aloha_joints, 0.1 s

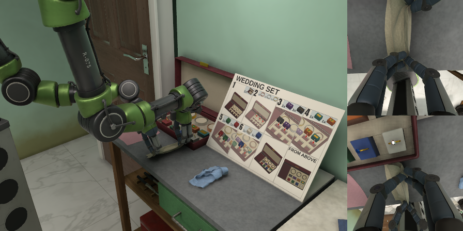R joints 18 1 90 40 -87 98, 474 -278 846, -4 2 -100, -45 -89 0, 0, tips 0 -6 146, 12 6 147, -12 5 148. L joints -51 12 75 36 -64 100, 377 -223 847, 19 -10 -98, -47 -88 0, 0, tips 0 7 147, 12 -5 148, -12 -6 147. Torso joints 734. Camera -424 -798 1514, 75 46 -47, 51 -86 -4
[-0.897, 0.214, 1.314, 0.624, -1.109, 1.738, 0.00, 0.000, 0.007, 0.147, 0.012, -0.005, 0.148, -0.012, -0.006, 0.147, 0.322, 0.020, 1.567, 0.694, -1.519, 1.718, 0.00, 0.000, -0.006, 0.146, 0.012, 0.006, 0.147, -0.012, 0.005, 0.148, 0.734]

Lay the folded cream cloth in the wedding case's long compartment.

[-0.877, 0.189, 1.424, 0.598, -1.188, 1.794, 0.00, 0.000, -0.003, 0.142, 0.012, 0.005, 0.144, -0.012, 0.000, 0.145, 0.276, 0.019, 1.645, 0.689, -1.549, 1.803, 0.00, 0.000, 0.010, 0.138, 0.012, -0.006, 0.141, -0.012, -0.009, 0.141, 0.734]
